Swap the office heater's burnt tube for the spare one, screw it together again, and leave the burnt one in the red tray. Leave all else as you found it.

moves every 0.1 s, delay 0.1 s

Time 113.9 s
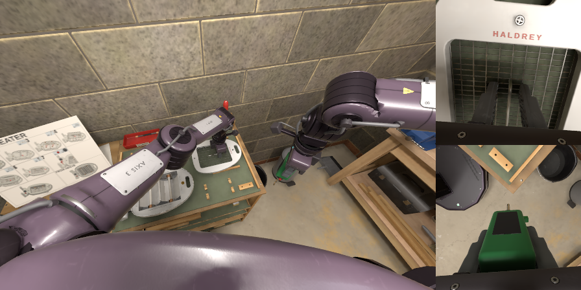C554 R556614309500600500548500588042e614523268 L499680366499600500525500403026e471578305 E505554

L497499495500500499474e500502499
hold
hold
L497497496
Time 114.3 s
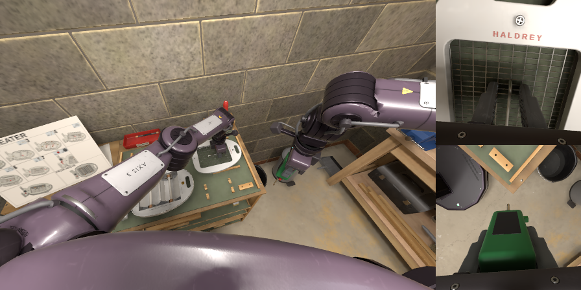C554 R556614309500600500548500588042e614523268 L500681366500600500525500403026e471578304 E505554

hold
hold
hold
hold
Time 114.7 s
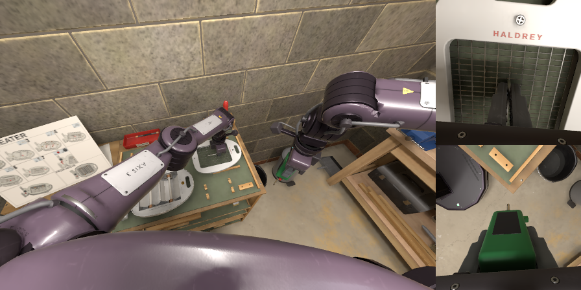C554 R556614309500600500548500588042e614523268 L499681366500600500525500403003e471578304 E505554

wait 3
L498492494
L498483493
L497471495
L497464495500500500500e475477514
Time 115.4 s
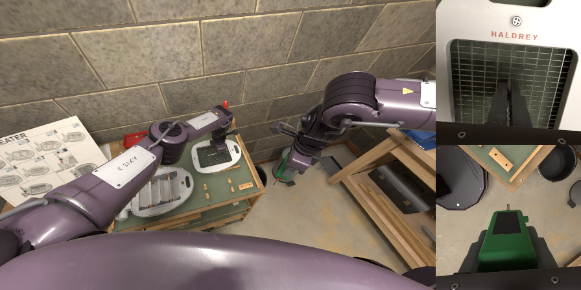C554 R556614309500600500548500588042e614523268 L499678365500600500525500403003e463575308 E505554

L496460494e479474512
L493463491e477479508
L484471484
L474481477
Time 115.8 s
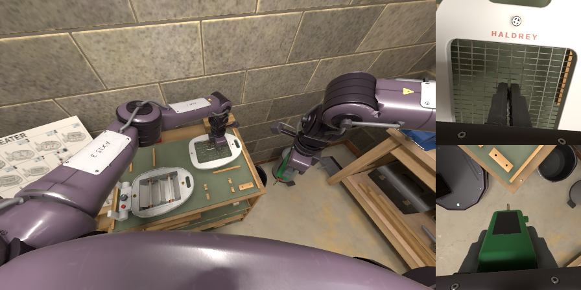C554 R556614309500600500548500588042e614523268 L498662363500600501525501403003e450565314 E505554

L468490474
L466496472
L466500471499499500500
L467500471
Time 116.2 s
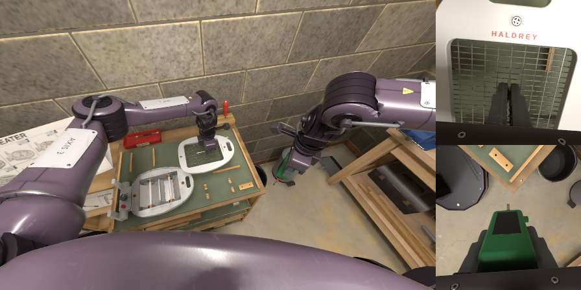C554 R556614309500600500548500588042e614523268 L486657353500600501525501403003e428562314 E505554

L467499472
L467499472
L466500471e465495484
L466500471
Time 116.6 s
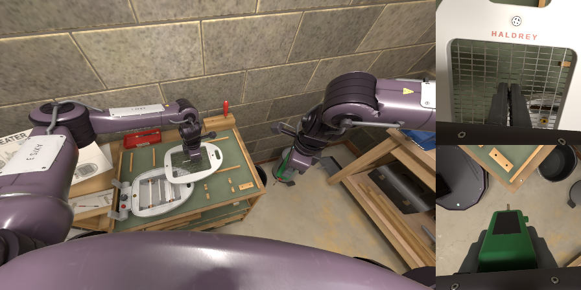C554 R556614309500600500548500588042e614523268 L471657341500600500526500404003e411562308 E505554

L467499472
L467500472
L467500472
L467500472500499500500
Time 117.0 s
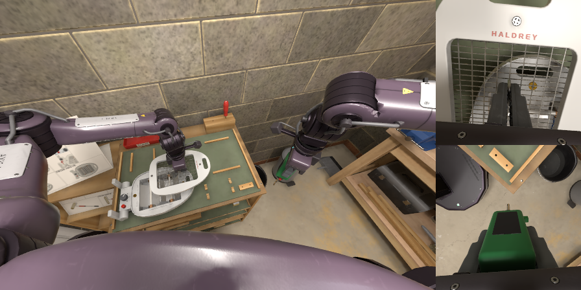C554 R556614309500600500548500588042e615523268 L457657329500600500526500404003e396560299 E505554

L467500472
L469501474
L476506479
L484512485
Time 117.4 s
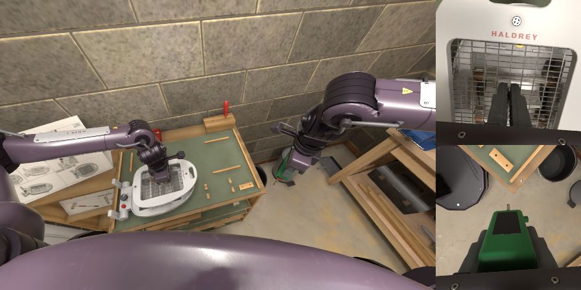C554 R556614309500600500548500588042e615523269 L443658318500600501527500404003e383559286 E505554

L492514493
L497513498
L500507498
hold
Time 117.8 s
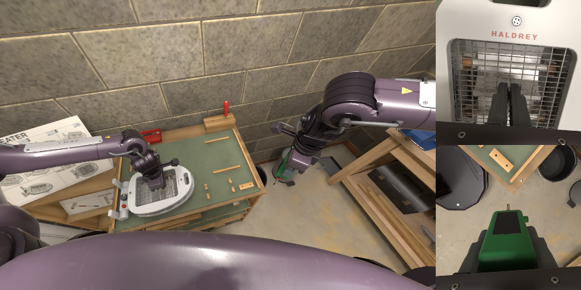C554 R557614309500600500548500588042e615523269 L438664314500600500527500404003e381560282 E505554

L500499498
hold
hold
hold
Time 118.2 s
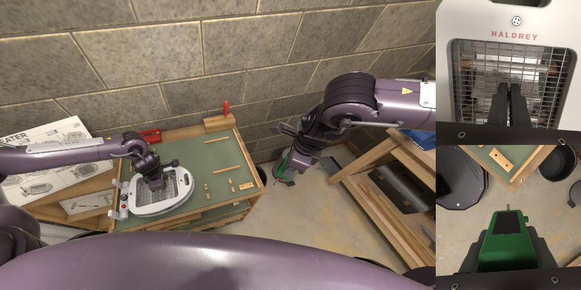C554 R556614309500600500548500588042e615523269 L438665314500600500527500404003e381561282 E505554

L501499500
hold
hold
L500498499
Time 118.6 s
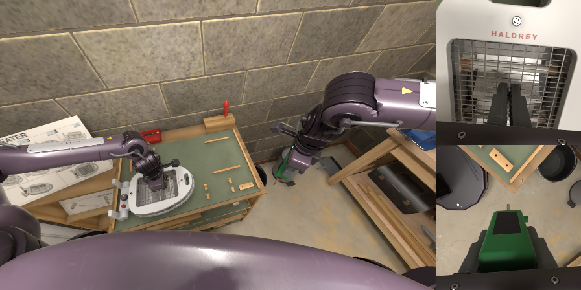C554 R557614309500600500548500588042e615523269 L438665314500600500527500404003e381561282 E505554

hold
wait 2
L501501499
L501503499
L501502498
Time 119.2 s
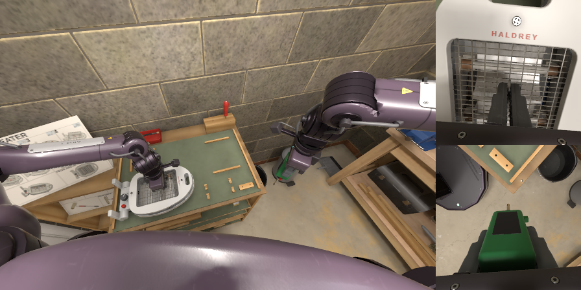C554 R556614309500600500548500588042e615523269 L438665314500600500527500404003e381561282 E505554

L500501498
hold
L500499499
hold
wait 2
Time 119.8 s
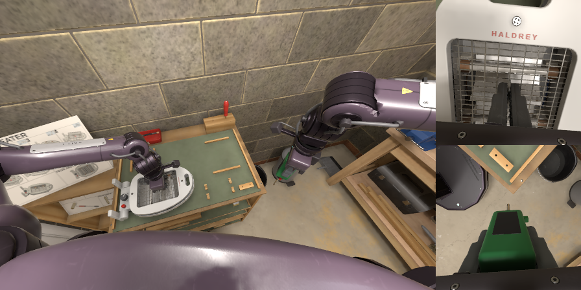C554 R556614309500600500548500588042e615523269 L438666314500600500527500404003e381561283 E505554

L501499499
L501500499
L500501499
L500501499
L500501499
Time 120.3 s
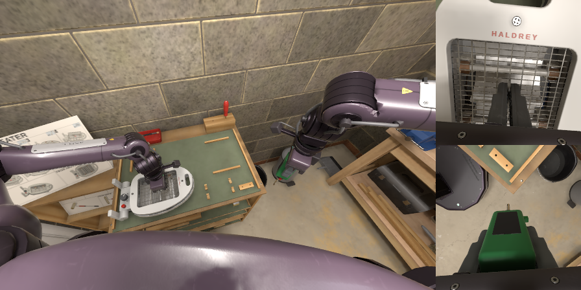C554 R556614309500600500548500588042e615523269 L438667314500600500527500404003e381562283 E505554

L500501499
L499501499
hold
L500500499
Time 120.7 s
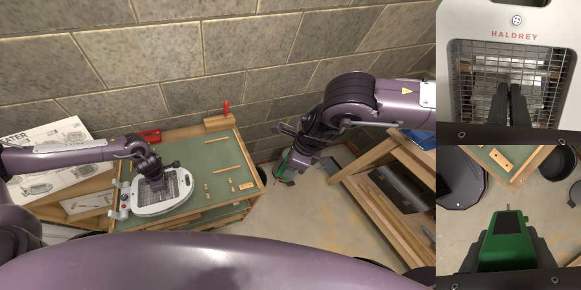C554 R556614309500600500548500588042e615523269 L438668314500600500527500404003e382562283 E505554

L500501498
L500501498
L501501499
L501502499
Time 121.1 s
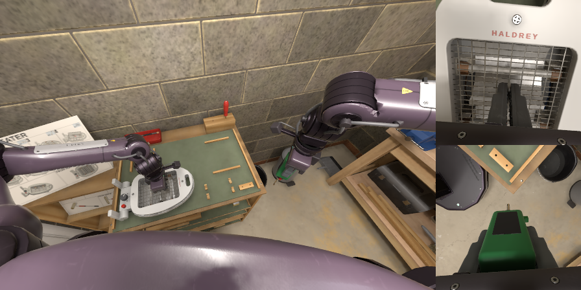C554 R556614309500600500548500588042e615523269 L438669314500600500527500404003e382562283 E505554

hold
hold
L500498498
L500497497499499499500
L500497498
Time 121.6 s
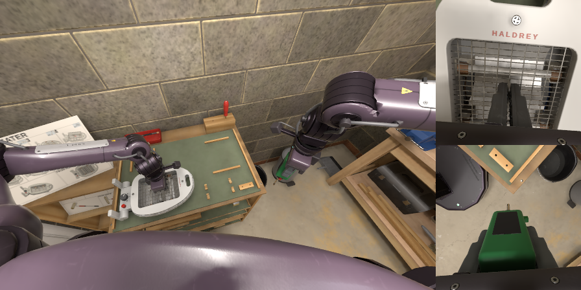C554 R556614309500600500548500588042e615523269 L438669314500600500527500404003e382562283 E505554

hold
L500501499
L500502499
L500501498
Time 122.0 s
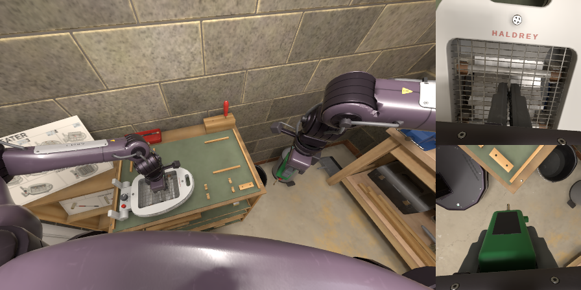C554 R556614309500600500548500588042e615523269 L438669314500600499528499404003e382562283 E505554

hold
L500499499501500500500
hold
hold
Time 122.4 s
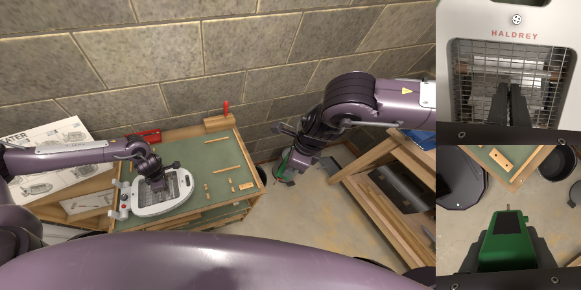C554 R556614309500600500548500588042e615523269 L438669314500600500528500404003e382563283 E505554

L500500499500500500521
hold
hold
hold
hold
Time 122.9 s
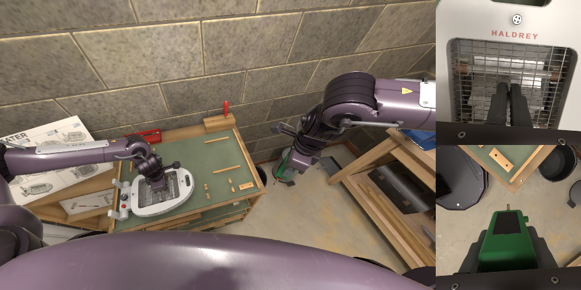C554 R556614309500600500548500588042e615523269 L438669314500600500528500404012e382563283 E505554

hold
hold
hold
R493498503 L500490499
R483498508 L501479499
